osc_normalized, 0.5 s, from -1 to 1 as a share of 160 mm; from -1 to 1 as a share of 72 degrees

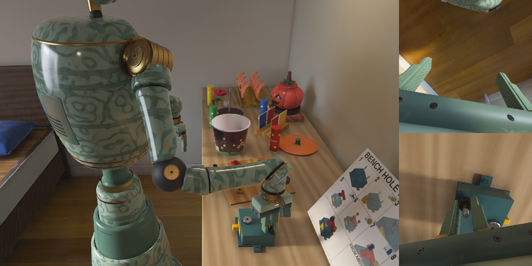R 164 -586 66, 0 0 -100, -92 38 0, 18. L 346 40 31, 0 0 -100, 0 100 0, 110. Base. Camera -468 -922 773, 63 62 -48, 69 -72 -3

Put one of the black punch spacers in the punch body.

[0.000, -0.002, 0.004, 0.005, -0.004, 0.000, 0.49, 0.000, 0.000, 0.000, 0.000, 0.000, 0.000, -1.00, 0.000, 0.000, 0.000]
